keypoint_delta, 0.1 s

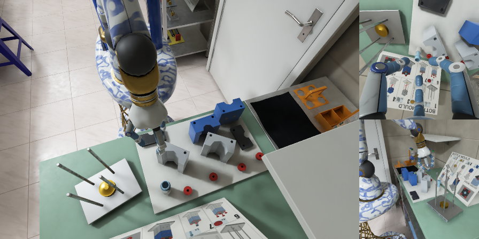R -57 488 209, 6 96 -28, 100 -5 4, 47, tips 0 -31 146, 27 16 146, -27 16 147. Base. Camera 1535, 2 87 50, 100 -3 0

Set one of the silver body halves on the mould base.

R522517509505496478500510536t500500500i500500500m500500499 B500500500
